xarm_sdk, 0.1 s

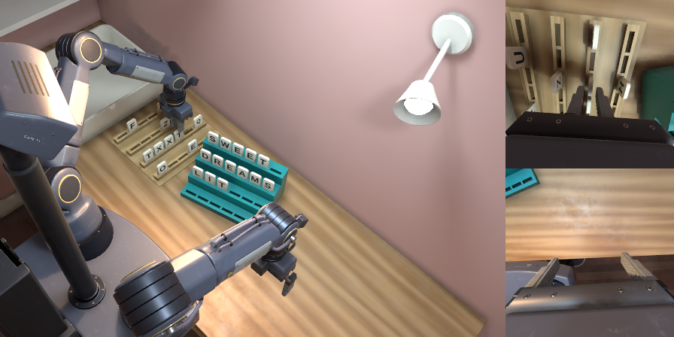R 261 -320 281, 0 0 -100, 0 -100 0, 110. L 540 290 82, 0 0 -100, -4 -100 0, 21. Base. Camera -168 -573 1342, 48 36 -80, 66 -75 6
right.set_servo_cartesian([260.7, -320.5, 281.4, -180.0, 0.1, 0.0])
right.set_gripper_position(850)
left.set_servo_cartesian([540.0, 289.8, 81.9, 179.8, 0.0, -2.1])
left.set_gripper_position(163)
base.move(0.0, 0.0, 0.0)

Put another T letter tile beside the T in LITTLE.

right.set_servo_cartesian([260.8, -320.3, 281.5, -180.0, 0.1, 0.0])
left.set_servo_cartesian([539.8, 288.1, 69.1, 179.8, 0.0, -2.1])
